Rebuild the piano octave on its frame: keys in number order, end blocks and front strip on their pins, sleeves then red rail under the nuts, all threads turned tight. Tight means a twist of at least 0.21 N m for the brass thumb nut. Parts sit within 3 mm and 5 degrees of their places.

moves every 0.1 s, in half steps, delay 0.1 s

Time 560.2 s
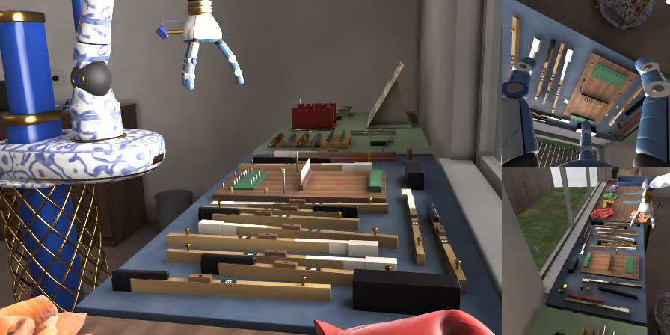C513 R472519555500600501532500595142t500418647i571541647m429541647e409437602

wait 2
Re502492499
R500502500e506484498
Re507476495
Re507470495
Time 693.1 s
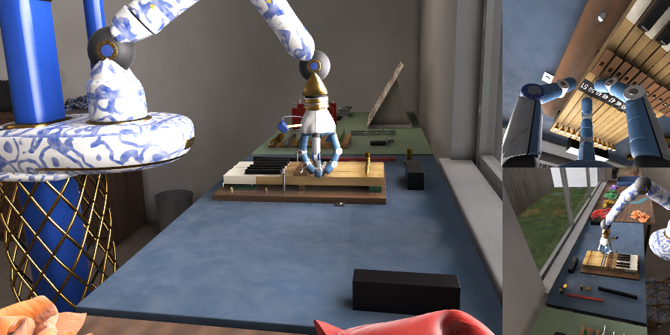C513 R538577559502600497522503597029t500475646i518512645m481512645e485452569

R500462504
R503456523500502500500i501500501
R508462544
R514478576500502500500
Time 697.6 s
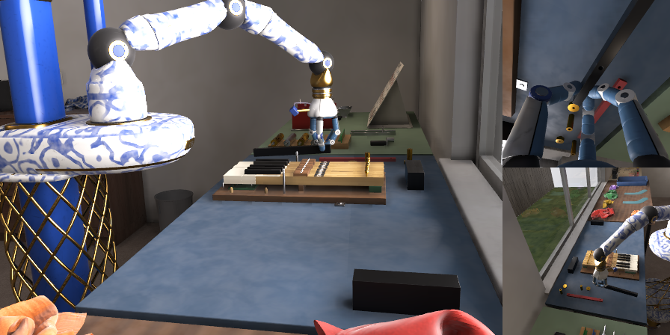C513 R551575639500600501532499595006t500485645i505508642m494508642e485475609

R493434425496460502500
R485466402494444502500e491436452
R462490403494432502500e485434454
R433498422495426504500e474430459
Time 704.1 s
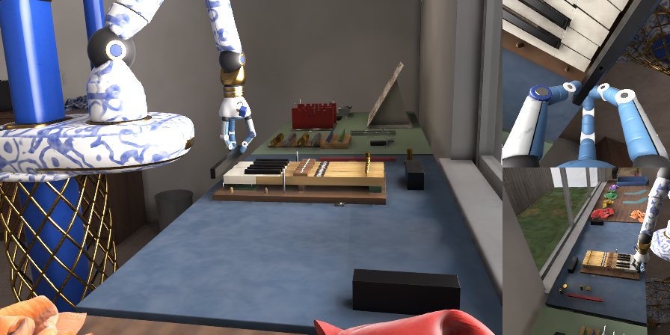C513 R485572614499600498403499523006t500485645i504508642m494508642e464434592

R500526500
R500526500
R500516500
hold
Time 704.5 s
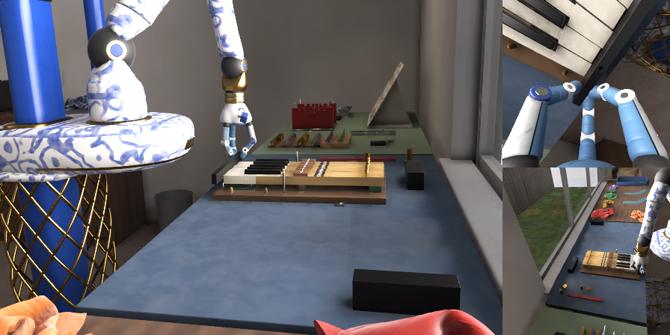C513 R485577614497600497402498522006t500485645i504508642m494508642e467438595

hold
hold
R500504500
R500508500
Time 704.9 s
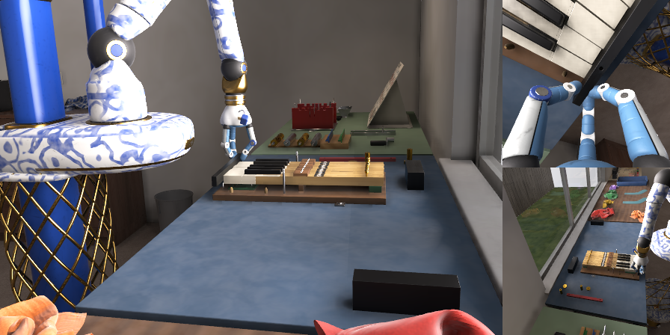C513 R485578614497600497402498522006t500485645i504508642m494508642e468439595

R500512500
R500512500
R500512500
R500512500
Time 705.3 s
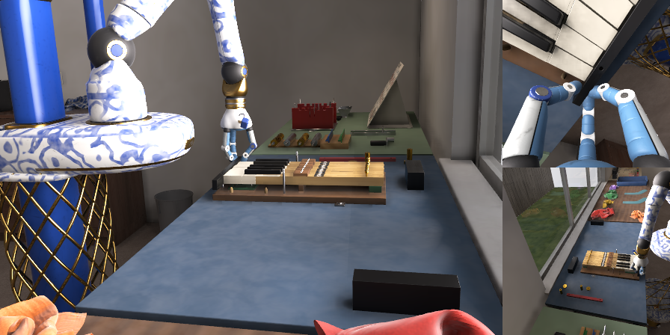C513 R485580614497600497402498522006t500485645i504508642m494508642e469441596

R500512500
R499512498
R499508498
hold
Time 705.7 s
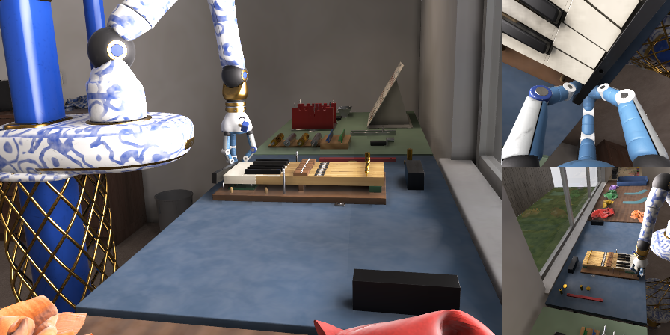C513 R485583614497600497402498522006t500485645i504508642m494508642e470442598

hold
R500488500
R500472500
R499462498
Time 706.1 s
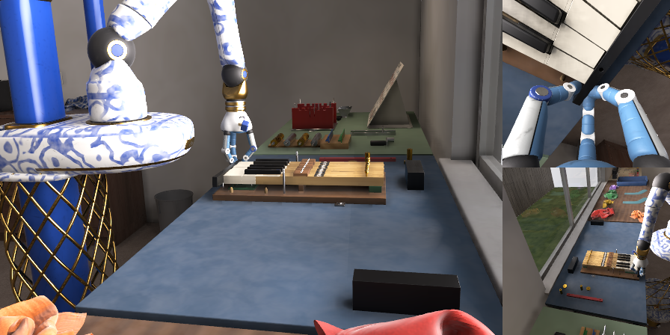C513 R485581615497600497402498522006t500485645i504508642m494508642e470442598

R497462499502500499500
R499470503505500496500
R500480504508500494500
R500490504512498493500
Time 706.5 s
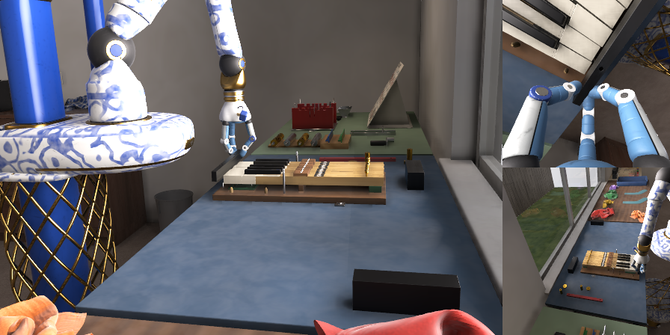C513 R485574615499600499402500522006t500485645i504508642m494508642e466436593

R499496503514498492500
R498498501510500494500
hold
hold
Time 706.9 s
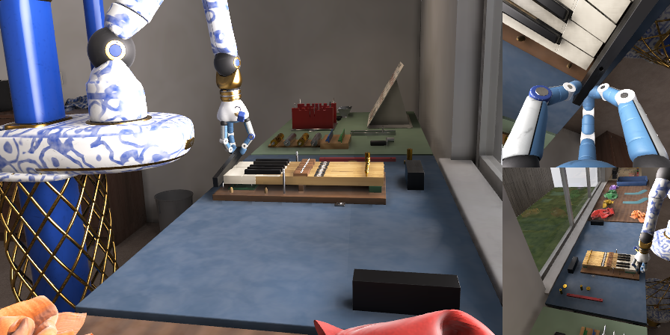C513 R485573615504600507402503522006t500485645i504508642m494508642e464434591

hold
R500494500496500502500
R499488498493500505500
R500490496490502506500
R501498493490504508500e499504509
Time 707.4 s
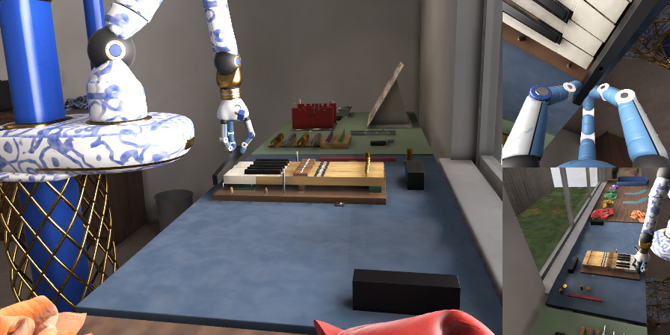C513 R485572615503600505402502522006t500485645i504508642m494508642e464434590

R503500497493502505500
R500500500496500502500
hold
hold
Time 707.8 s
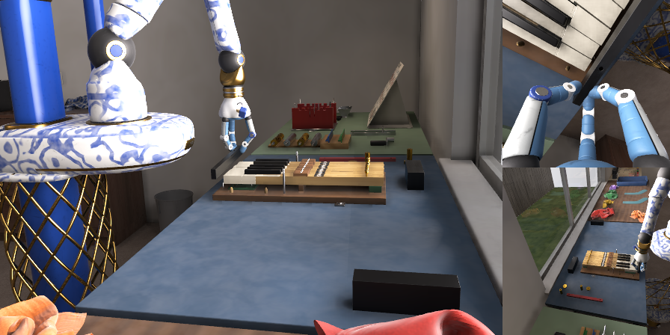C513 R485572615499600500403499523006t500485645i504508642m494508642e463434592

R500510500498500501500
R499520498499500503500
R502526499
R501524497
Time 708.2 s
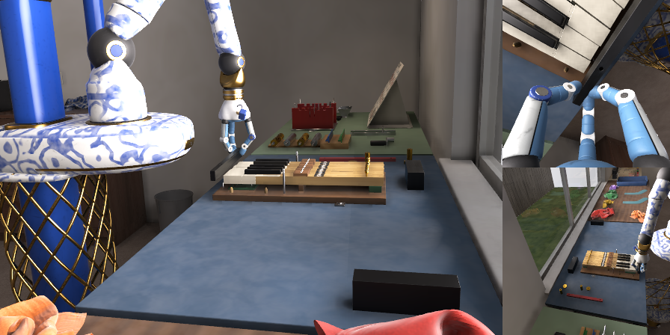C513 R485574614499600500403499523006t500485645i504508642m494508642e465436593

R500516500
R498506501
hold
hold
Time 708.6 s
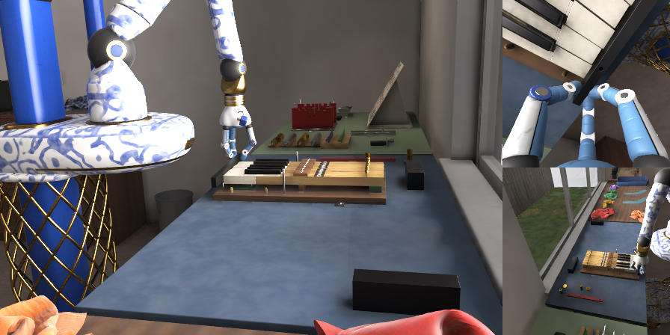C513 R485578614498600500403498523006t500485645i504508642m494508642e467438595

R500504500
R500508500
R500510500
R500512500
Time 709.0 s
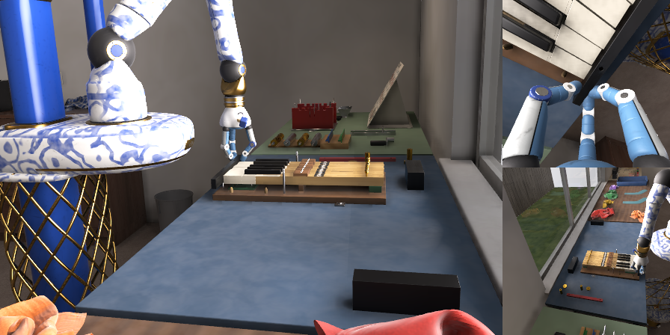C513 R485579614498600500403498523006t500485645i504508642m494508642e468439595

R500514500
R500512500
R500512500
R500512500
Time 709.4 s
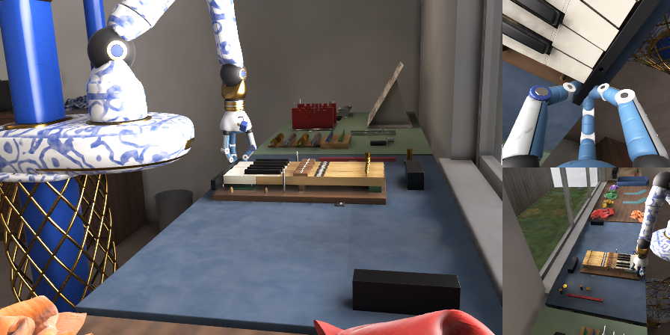C513 R485582614498600500403498523006t500485645i504508642m494508642e469441597

hold
hold
hold
R499490498497498499500
